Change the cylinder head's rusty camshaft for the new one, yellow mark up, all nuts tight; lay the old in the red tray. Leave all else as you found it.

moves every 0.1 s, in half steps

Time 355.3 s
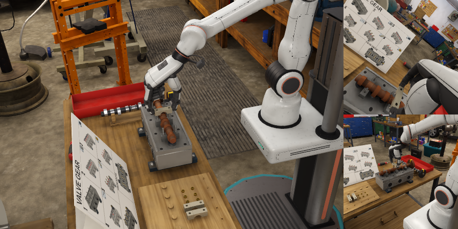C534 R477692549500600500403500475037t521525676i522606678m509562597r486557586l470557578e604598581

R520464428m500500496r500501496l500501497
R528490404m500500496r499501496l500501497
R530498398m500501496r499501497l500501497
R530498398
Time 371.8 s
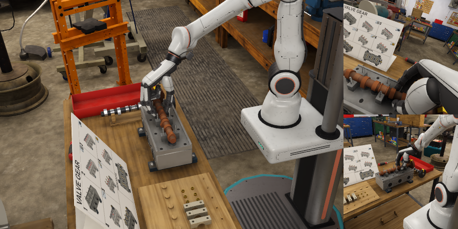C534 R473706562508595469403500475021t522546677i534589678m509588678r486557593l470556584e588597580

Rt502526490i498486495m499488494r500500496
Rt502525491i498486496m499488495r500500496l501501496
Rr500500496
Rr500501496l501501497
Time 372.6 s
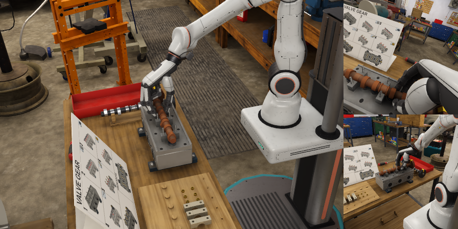C534 R473706562508595469403500475019t522547676i533588678m508587677r486558583l470558575e588597580

Rr499501497l500501497
hold
Rr499502498
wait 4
R500496502
hold
hold
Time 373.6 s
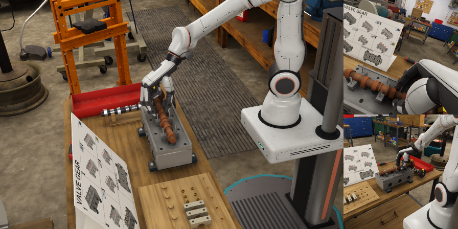C534 R473706562508595469403500475019t522547676i533588678m508587677r485560580l469559572e588597580

R500494500
R500490500502500502500
R500486500504500502500
R500484500
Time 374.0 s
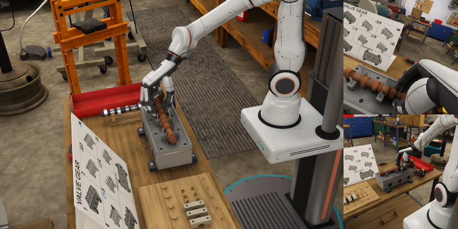C534 R473706562507595470403500475019t521547676i533588678m508587678r485560580l469559572e589597580

R500480500502498502500
R500478500502498502500
R502478500504500502500
R500482500504500500500
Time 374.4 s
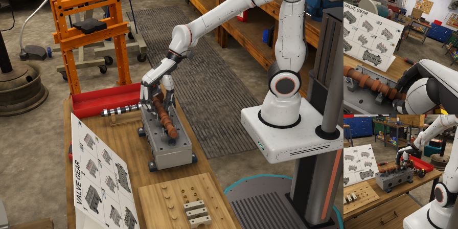C534 R473704562507596472403500475019t521546677i533587678m508588678r485560580l469559572e591597579

R500486502
R500488502
hold
hold
R500492502498500500500
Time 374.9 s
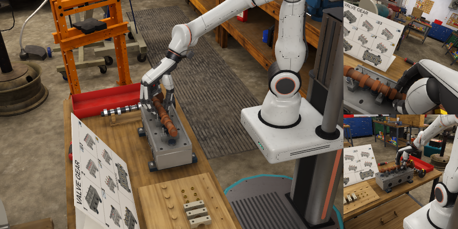C534 R473704562507596473403500475020t520546677i533587678m508588678r485560580l469559572e591597579

R500488504
R500492504496498500500
R500496504496498500500
R500500502496500500500
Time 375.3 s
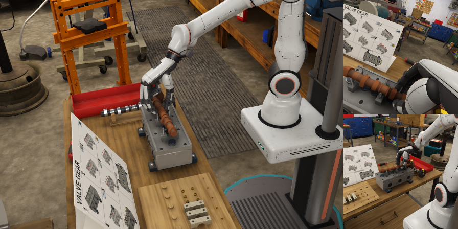C534 R473704562508595470403500475020t521546677i533587678m508587678r485560580l469559572e589597579

R502500502496500500500
hold
hold
hold
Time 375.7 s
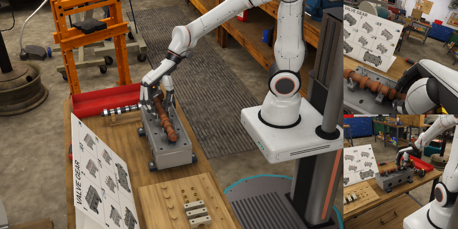C534 R473705562507595468403499475019t521546677i533587678m508587677r485560580l469559572e588597580

R502500500t501520493i499491497m500491496
Rt500507498i500497499m500497499
Rt500499500i500501500m500501500
R502496502t500499500i500501500m500502500
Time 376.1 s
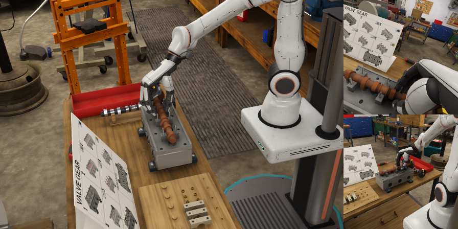C534 R473705562507595468403499475022t521545677i534588678m508588678r485560580l469559572e588597580

Rt500499500i500502500m500502500
Rt500499500i500502500m500502500
Rt500494500i500506500m500505500r500499502l500499502
Rt500488499i500510500m500511500r501496504
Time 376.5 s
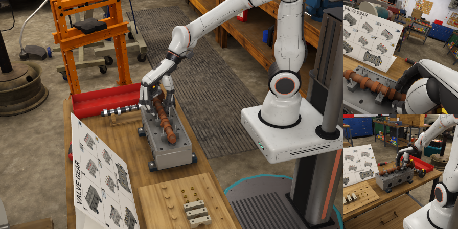C534 R473705562507595468403499475027t521542677i533591678m509591678r485560580l469559573e588597580

Rt500485499i500513500m500514500r500498508l501497507
Rt500490500m500510500r500499506l501499505
Rt500496500r500500505l502497505
Rr500500503l501498504
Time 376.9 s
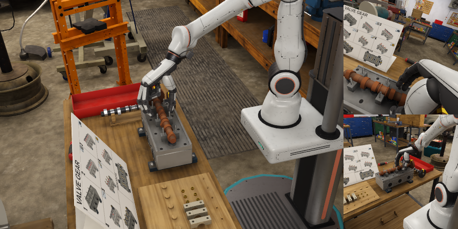C534 R473705562508595468403499475054t521528677i534604678m509604678r486557588l469556579e588597580

Rr500500503l501498504
Rr500500503
R502500500502500500500r500500503l500501502
R502500502512498502500r500500503
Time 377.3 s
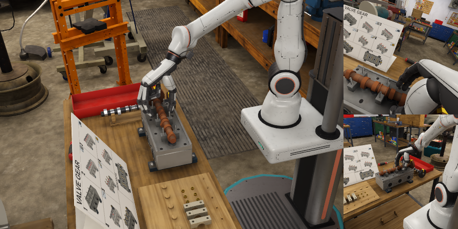C534 R473705562508595469403499475054t521529676i534604678m509604678r486557592l470554583e588597580

R502502502522496506500l500501502
R504500502528496508500
R504502502530496508500
R504502502528496508500
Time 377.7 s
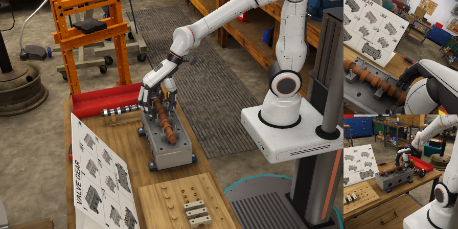C534 R474706564504599485404500472054t521529676i534604678m509604678r486557594l470555585e593597579

R502502502526496508500
R502500502516496506500
hold
hold
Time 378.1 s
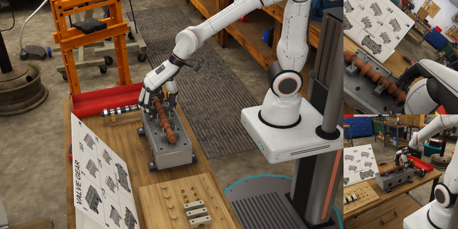C534 R474707565500600500405500470054t521529676i534604678m509604678r486557594l470555585e596597579

R500498500
Rt500502500i500497500m500498500
Rt500504500i500495500m500495500
Rt500504500i500495500
Rt500504500i500495500m500495500
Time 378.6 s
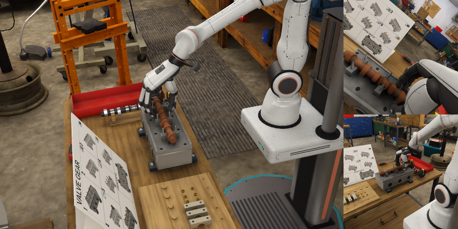C534 R474707565500600500405500470045t521532676i533599678m509600678r486557594l470555585e596597579

Rt500503500i500495500m500495500
Rt500503500i500495500
Rt500503500i500494500m500495500
Rt500504500i500494500m500495500
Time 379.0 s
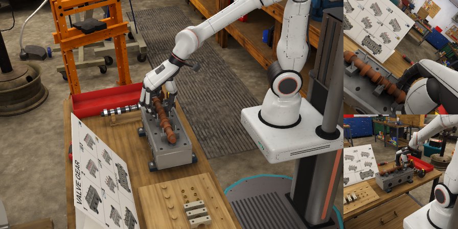C534 R474707565500600500405500470036t522536676i534593678m508594678r486557594l470555585e596597579

Ri500494500
Rt500504500i500494500m500495500
Rt500504500i500494500m500495500
Rt500504500i500499499m501500500
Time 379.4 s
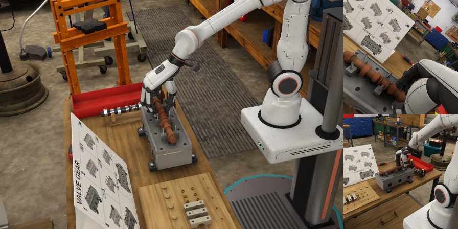C534 R473707565500600500405500470027t522540677i534588679m509590678r486557594l470555585e596597579

Rt500504500i500500499
Rt500505499i499495499m500496499r500500499l500500499
Rt501514496i498488497m499490496r500500496l501501497
Rt502523493i498483496m499485495l501501496
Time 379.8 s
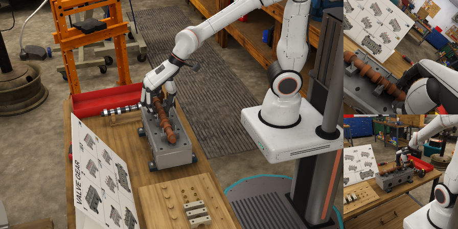C534 R473707565500600500405500470024t522542676i534587678m509589678r486557592l470556583e596597579

Rt502525492i498484495m499486494r500500496l501501496
Rt502526492i498484495m499486495r500500496l501501496
Rr500500496
Rr500501496l500501497
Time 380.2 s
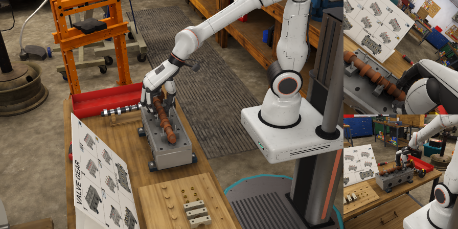C534 R473707565500600500405500470023t522543676i534586679m508588678r486557587l470557578e596597579

Rr500501496l500501497
hold
Rr500501496l500501497
R502494500
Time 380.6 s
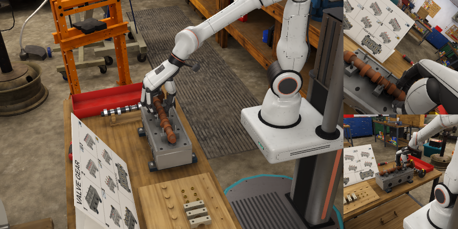C534 R473707565500600500405500470022t522543676i535586679m508588678r486558582l470558575e596597579

R502490500r499501497l500501497
R502486500
R502482500i497484494r499502498
R502480500
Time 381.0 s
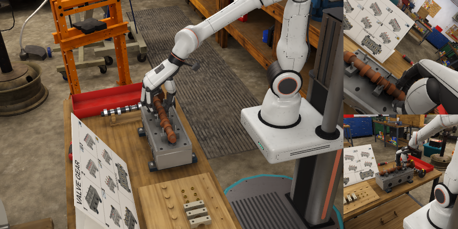C534 R474706565501600500405501470021t522544676i535586679m508588678r486560580l469559573e596597579

R502480500
R502478500
R502476500
R502478500
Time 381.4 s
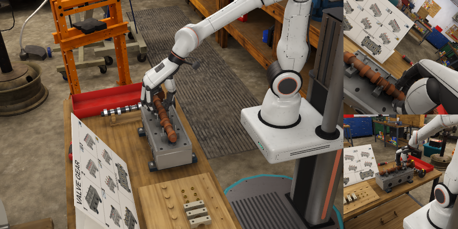C534 R474705565501600500405501470021t522545676i535587679m508588678r486560580l469559572e597597579

hold
Rt501523492i496482494m500486494r500501499
hold
R500482500
R498478500
R496474500
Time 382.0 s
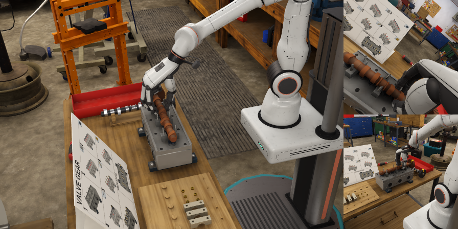C534 R474704565501600500405501470021t522544676i534586679m508587678r486561579l469559572e597597579

R496466500
R496458500
R500444500
R500444500
